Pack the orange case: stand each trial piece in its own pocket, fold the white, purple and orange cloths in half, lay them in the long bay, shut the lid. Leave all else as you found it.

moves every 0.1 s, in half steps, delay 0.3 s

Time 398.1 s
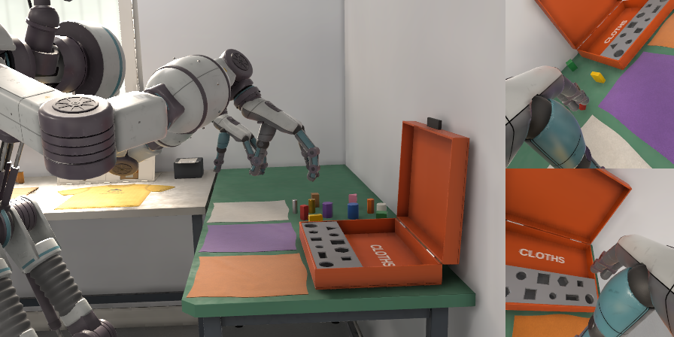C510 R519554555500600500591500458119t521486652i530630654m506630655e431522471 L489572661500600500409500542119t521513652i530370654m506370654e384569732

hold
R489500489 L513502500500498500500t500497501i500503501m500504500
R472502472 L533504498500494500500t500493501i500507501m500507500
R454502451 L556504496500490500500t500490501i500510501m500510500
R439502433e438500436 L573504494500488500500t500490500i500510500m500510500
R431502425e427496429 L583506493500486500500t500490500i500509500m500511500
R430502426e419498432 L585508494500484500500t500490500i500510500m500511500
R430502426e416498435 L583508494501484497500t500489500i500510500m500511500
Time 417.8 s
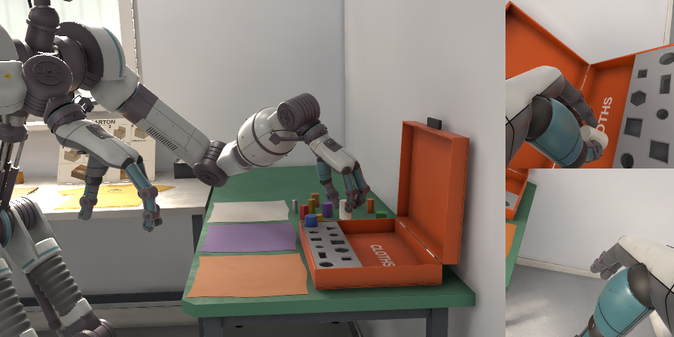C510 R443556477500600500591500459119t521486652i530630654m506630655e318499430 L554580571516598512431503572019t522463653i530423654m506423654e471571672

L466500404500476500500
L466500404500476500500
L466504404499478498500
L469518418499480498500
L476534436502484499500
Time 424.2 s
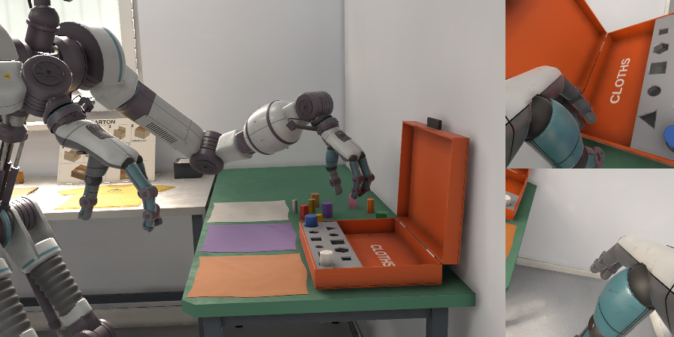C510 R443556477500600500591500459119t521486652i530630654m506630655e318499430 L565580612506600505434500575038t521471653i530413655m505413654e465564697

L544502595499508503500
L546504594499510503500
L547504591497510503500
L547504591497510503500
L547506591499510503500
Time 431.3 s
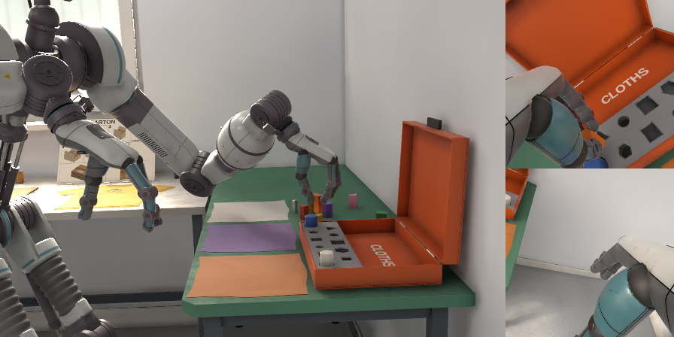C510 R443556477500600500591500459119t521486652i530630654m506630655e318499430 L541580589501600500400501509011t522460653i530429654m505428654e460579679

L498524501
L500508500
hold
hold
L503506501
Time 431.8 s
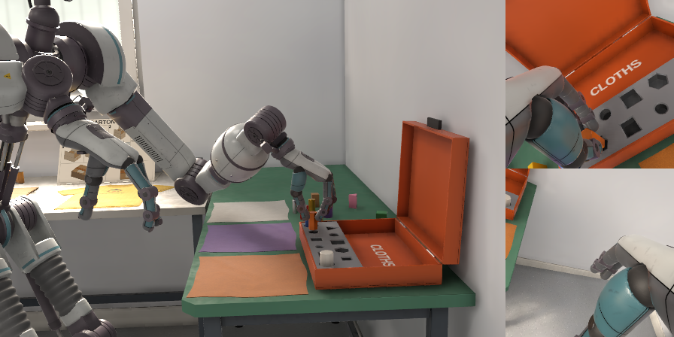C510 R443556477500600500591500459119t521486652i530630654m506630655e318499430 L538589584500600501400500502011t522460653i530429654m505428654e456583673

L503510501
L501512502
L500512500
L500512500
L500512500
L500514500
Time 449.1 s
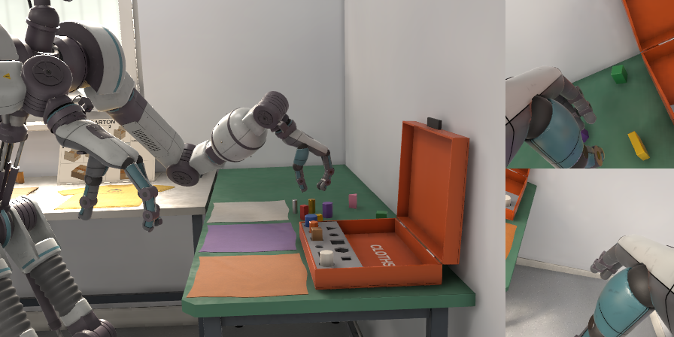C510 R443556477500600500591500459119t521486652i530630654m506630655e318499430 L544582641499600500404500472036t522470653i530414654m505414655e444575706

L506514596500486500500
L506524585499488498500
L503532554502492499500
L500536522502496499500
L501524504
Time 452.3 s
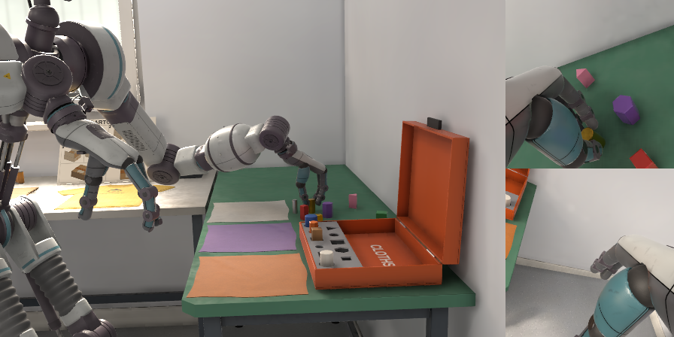C510 R443556477500600500591500459119t521486652i530630654m506630655e318499430 L546602672500600500410500457016t522463654i530425655m505427655e425576717

Lt501492498i500504499m500503499
Lt501492498i499505498
Lm500504498
hold
hold
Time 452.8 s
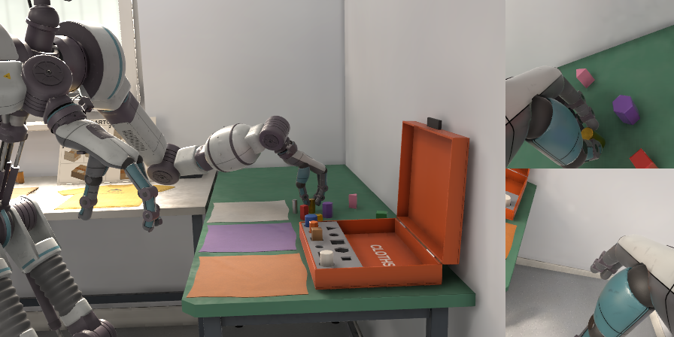C510 R443556477500600500591500459119t521486652i530630654m506630655e318499430 L546602672500600500410500457013t522461653i530426655m506428655e425576717

L500474500
L499446498e519482512
L502418493
L500412483
L504426454501506502500t500491498i500506499
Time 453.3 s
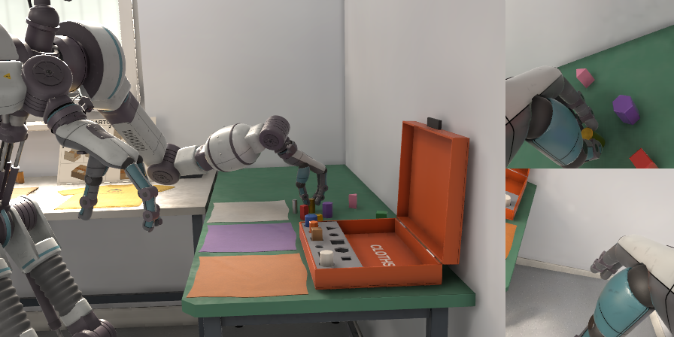C510 R443556477500600500591500459119t521486652i530630654m506630655e318499430 L546600672500600500410500457013t522461653i529426654m505429654e425576717

L505456421501512502500t500490497i500507498
L507478404501514502500t500489497
L505492400500514500500m501504499
L504496398500514500500
L504498398500514500500
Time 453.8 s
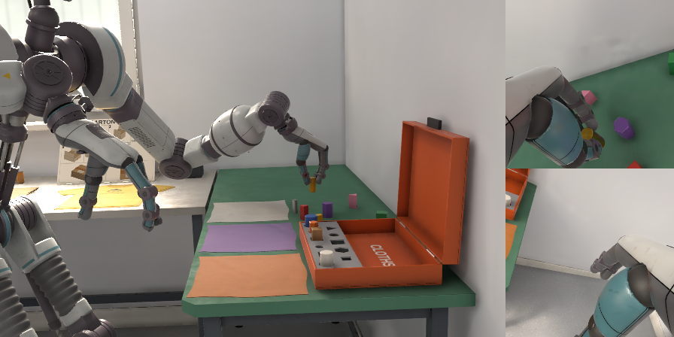C510 R443556477500600500591500459119t521486652i530630654m506630655e318499430 L547582663500600500408500461013t521461653i530427655m505429654e436571716

L506494397500514500500
L506498397500514500500e545508445
L506496397500514500500e543506443
L504496398500514500500
L504496398500514500500
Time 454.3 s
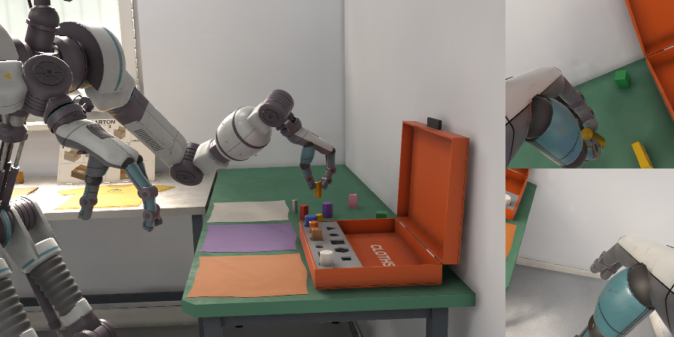C510 R443556477500600500591500459119t521486652i530630654m506630655e318499430 L548581636500600501404500473013t521461653i530427654m506428655e448575702

L504498398500514500500
L504496398500514500500
L504496398498514501500
L505498400500512500500
L503500401500512500500e529498434
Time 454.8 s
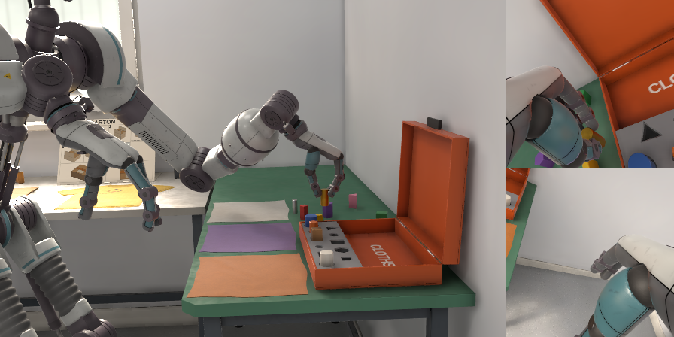C510 R443556477500600500591500459119t521486652i530630654m506630655e318499430 L549580609500600503401500485013t521461653i530427654m506428655e459576685

L503516411500512500500e518500446
L503534428500510500500e504508460
L502544459
L501538487497502499500
L501524502
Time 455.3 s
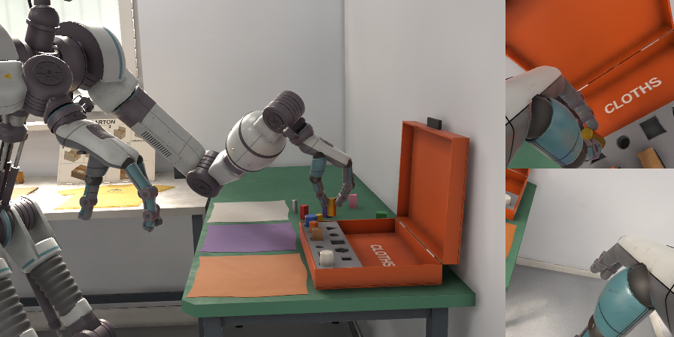C510 R443556477500600500591500459119t521486652i530630654m506630655e318499430 L550581582500600503400500496013t521461653i530427654m506428655e467577667

hold
hold
Lt502490497i500506498m500505497
hold
L500506500
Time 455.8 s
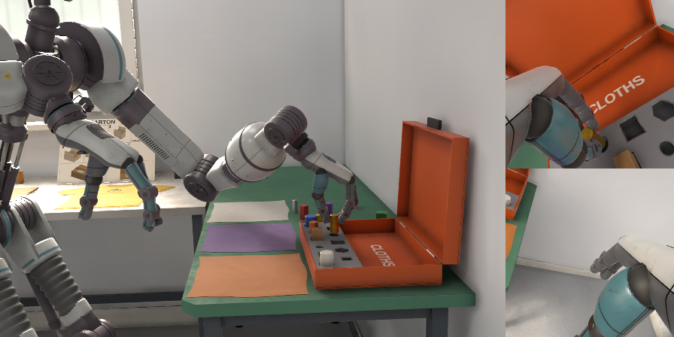C510 R443556477500600500591500459119t521486652i530630654m506630655e318499430 L550589577500600503400500499013t521461653i530427654m506428655e465579664

L501512502
L498512501
L500510500
L500510500
L500512500
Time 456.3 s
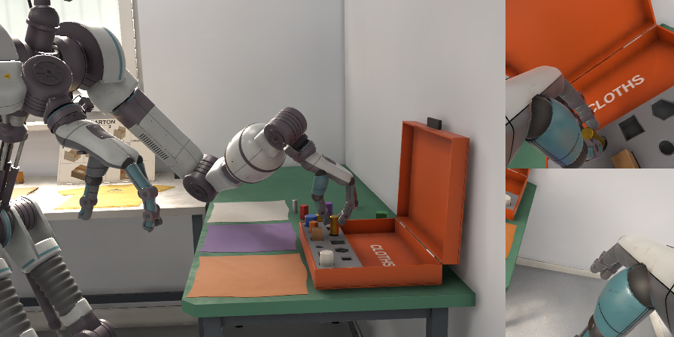C510 R443556477500600500591500459119t521486652i530630654m506630655e318499430 L550590577500600503400500499012t522461653i530427654m506429654e464580664

L500512500
L500512500
L500510500
L500506500
hold
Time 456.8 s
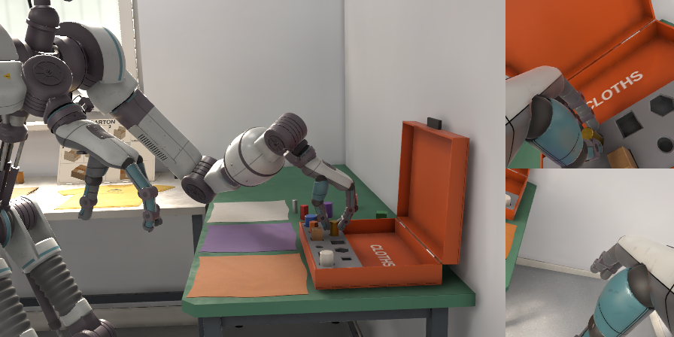C510 R443556477500600500591500459119t521486652i530630654m506630655e318499430 L550593577500600503400500499012t522461653i530427654m506429654e463580665

hold
L498502501t500492498i500505499m500503499
Lt500497500i500502500m500501500
L500500500t500501500i500499500m500499500
hold
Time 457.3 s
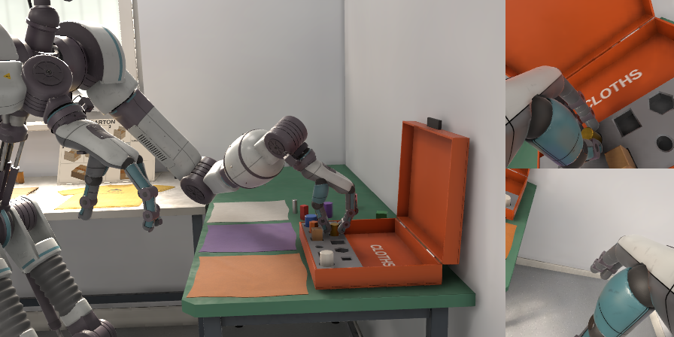C510 R443556477500600500591500459119t521486652i530630654m506630655e318499430 L550595577500600503400500499012t522461653i530427655m506429654e462581665

Lt500501500i500499500
Li500499500m500499500
Lt500503500i500497500m500497500
Lt500506500i500492500m500490500
Lt500505500m500490500
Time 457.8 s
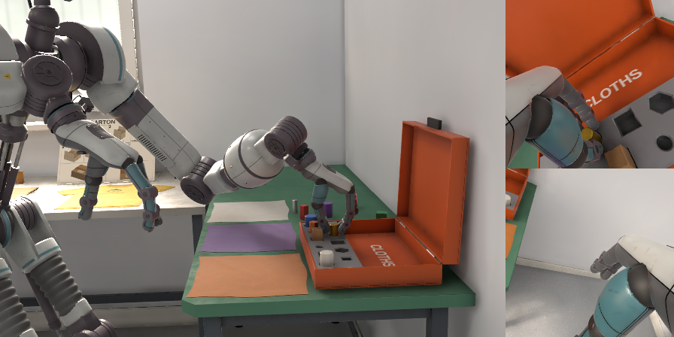C510 R443556477500600500591500459119t521486652i530630654m506630655e318499430 L550595577500600503400500499016t522463653i531425655m505428654e462581665

Lt500502500i499496500m500494500
Lt500499500
hold
hold
hold
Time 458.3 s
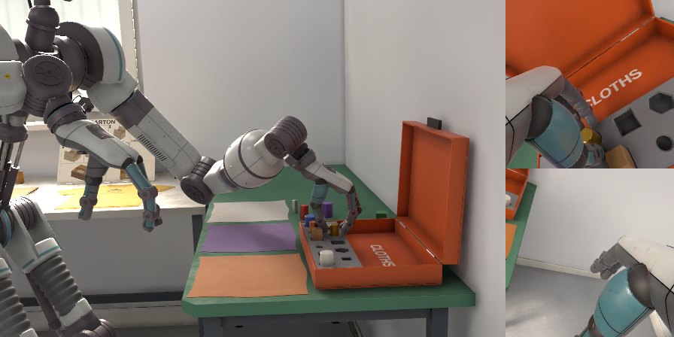C510 R443556477500600500591500459119t521486652i530630654m506630655e318499430 L550595577500600503400500499029t522467653i530418655m505417654e462581665

L500476500i500499500
L499452503
L497434520
L490436542e515480533
L487458569
L484486587
L482502594
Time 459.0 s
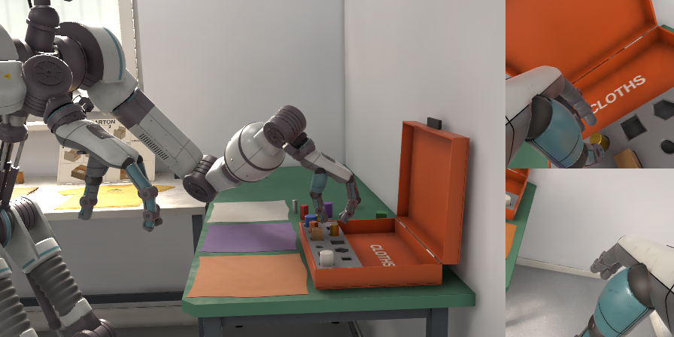C510 R443556477500600500591500459119t521486652i530630654m506630655e318499430 L550585580500600503400500499029t522467653i530417655m505417654e465578667

L483502596
L482500594498500501500
L482500594e458486586
L482502594e456480587
L482502594
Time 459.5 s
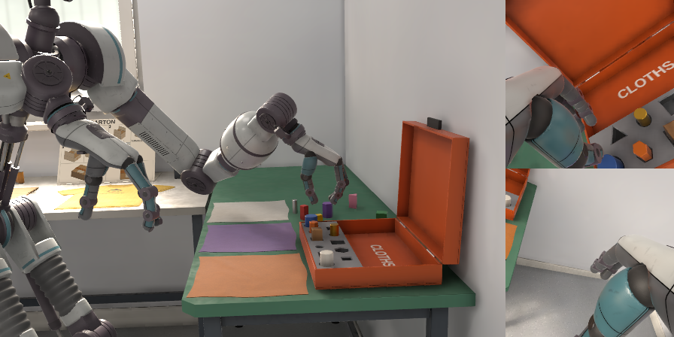C510 R443556477500600500591500459119t521486652i530630654m506630655e318499430 L546582601500600502400500499029t522467653i530417655m505417654e459577684

L480502595
L482500594
L482500594500500500500
L482502594
L482502594
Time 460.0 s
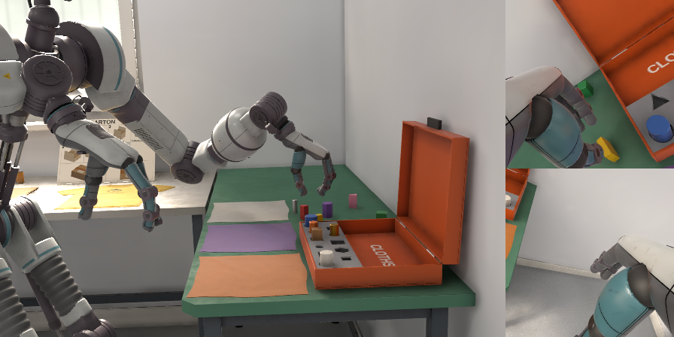C510 R443556477500600500591500459119t521486652i530630654m506630655e318499430 L541582628500600501400500499029t522467653i530417655m505417654e444571711

L482502594
L481502592498500501500
L481502592
L482514590
L483526581
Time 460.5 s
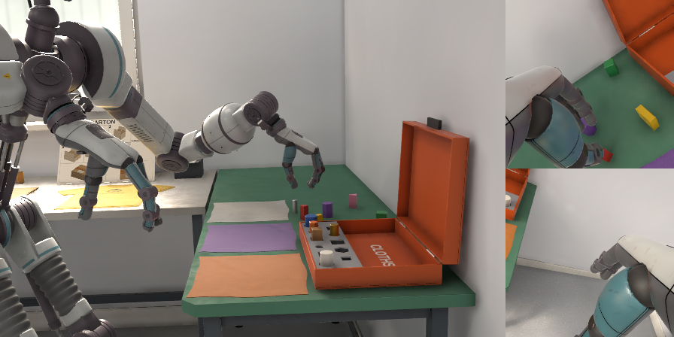C510 R443556477500600500591500459119t521486652i530630654m506630655e318499430 L537582651500600501400500499029t522467653i530417655m505417654e430566725

L489536551
L498534522
L501522504
hold
L499502498
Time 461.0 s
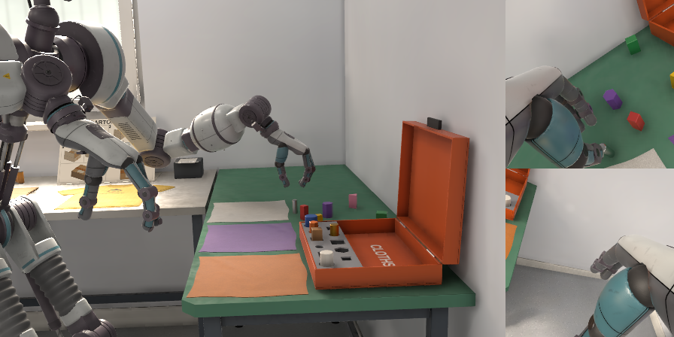C510 R443556477500600500591500459119t521486652i530630654m506630655e318499430 L532587672500600500400500500029t522467653i530417655m505417654e414564733

hold
hold
hold
L500514500
L501528502
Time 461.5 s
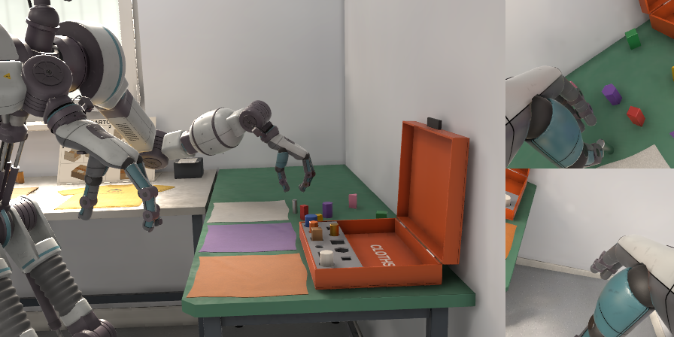C510 R443556477500600500591500459119t521486652i530630654m506630655e318499430 L533590672500600500400500500029t522467653i530417655m505417654e413565733

L501544502
L503550501
L500544500
L500528500
L500514500
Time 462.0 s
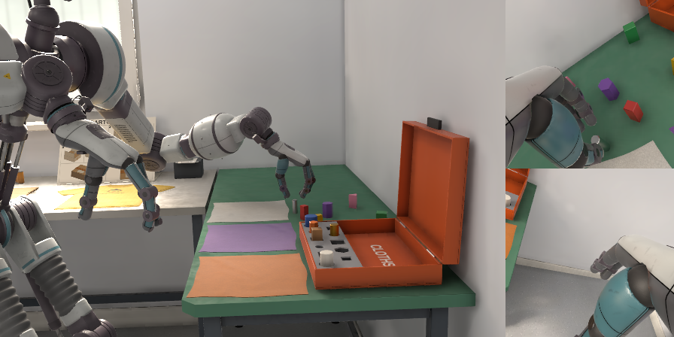C510 R443556477500600500591500459119t521486652i530630654m506630655e318499430 L533597673500600500400500500029t522467653i530417655m505417654e411567732

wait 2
Lt500498500i500502500m500502500
Lt500495500i500506500m500505500
hold
Lt499495500i500506500m500505500
Lt499496500i500506500m500505500
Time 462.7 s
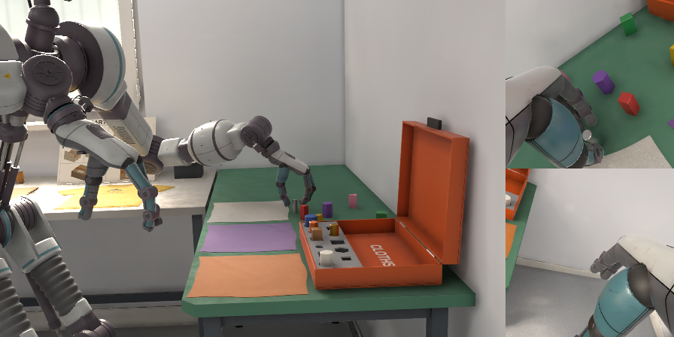C510 R443556477500600500591500459119t521486652i530630654m506630655e318499430 L533602673500600500400500500028t522466653i530417655m505418654e409569731

Lt500496500i500506500m500505500
Lt500495500i500506500m500505500
Lt500495500i500506500m500505500
Lt500501500i500501499m500505500
Lt500501499m500505500
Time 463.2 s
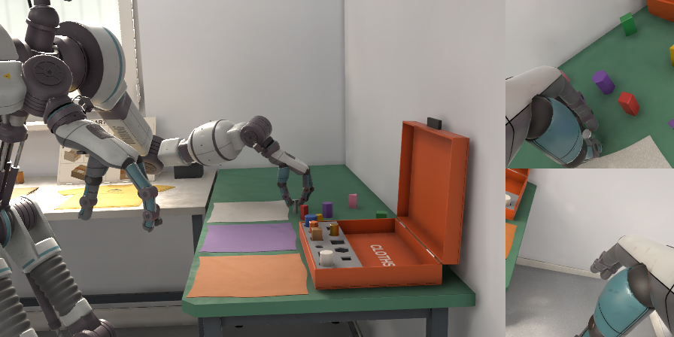C510 R443556477500600500591500459119t521486652i530630654m506630655e318499430 L533602673500600500400500500012t521459653i530427655m505426654e409569731

Lt501496499i500504499m501500500
Lt501491498i500506499m501500499
Lt501488498i500508499m500501499
Li500507498m500502499
Lt501491498m500503499
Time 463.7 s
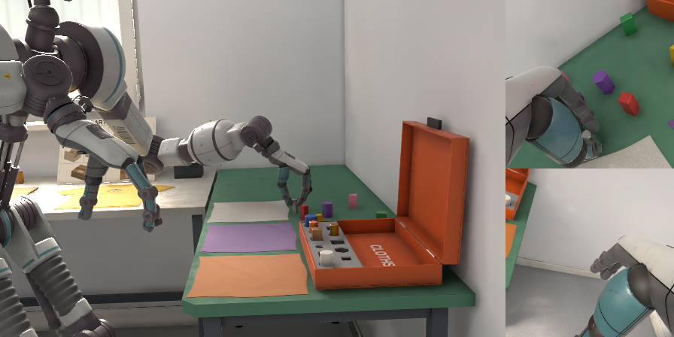C510 R443556477500600500591500459119t521486652i530630654m506630655e318499430 L533602673500600500400500500008t521459653i530429655m506432655e409569731

Li499507497
Lm500503498
hold
hold
L500474500t501490497i500508498
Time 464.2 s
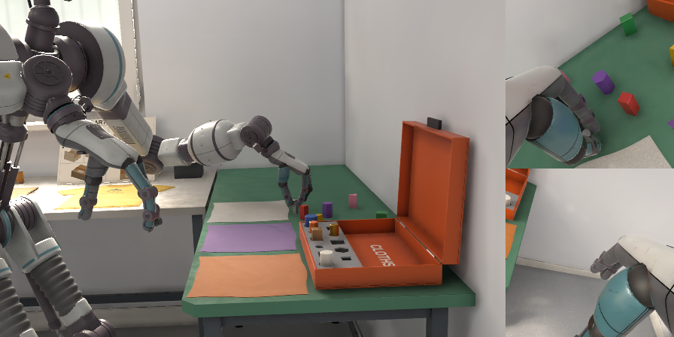C510 R443556477500600500591500459119t521486652i530630654m506630655e318499430 L533602673500600500400500500005t521457654i530431655m506431655e409569731

L499446498
L502420493
L500412483t502489497i499509497m501504499
L504428454
L505456421
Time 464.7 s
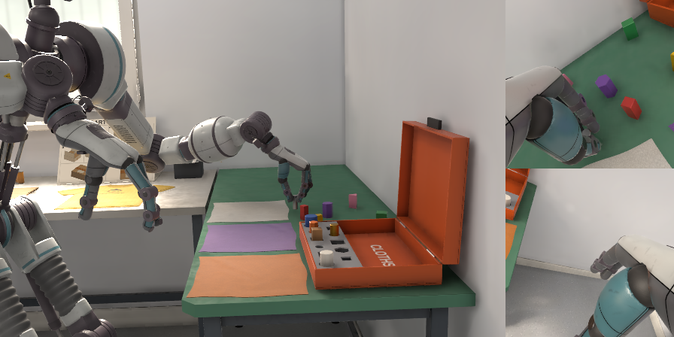C510 R443556477500600500591500459119t521486652i530630654m506630655e318499430 L533597673500600500400500500005t521456653i530431656m505431654e411567732

L507480404m500504498
L507492399
L506498397500500500500
L506498397
L506496397
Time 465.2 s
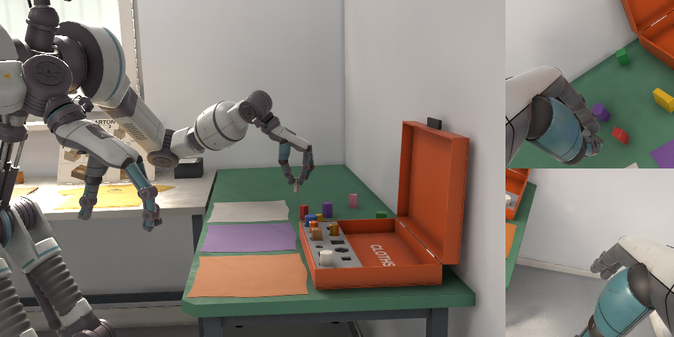C510 R443556477500600500591500459119t521486652i530630654m506630655e318499430 L533581658500600500400500499005t521456654i530431656m506431655e424564729

L506498397
L504498398
L504498398
L506498397
L506498397501500497500
